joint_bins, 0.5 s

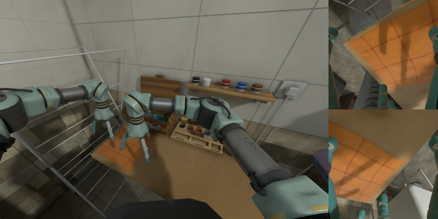R joints 93 0 -89 80 -117 109 74, 465 98 91, -9 5 -99, -88 47 10, 142, tips 0 -82 147, 71 41 146, -71 41 146. L joints 106 33 -116 72 -103 100 -26, 588 283 97, -6 6 -100, 88 -47 -8, 142, tips 0 82 147, 71 -41 146, -71 -41 147. Torso joints 299. Base. Head -3 33. Camera 116 -3 534, 83 -5 -55, -6 -100 0

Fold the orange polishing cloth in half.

118 119 124 114 126 120 126 255 128 128 128 128 128 128 128 128 128 117 132 126 128 128 123 127 255 128 128 128 128 128 128 128 128 128 128 128 128 128 128 128
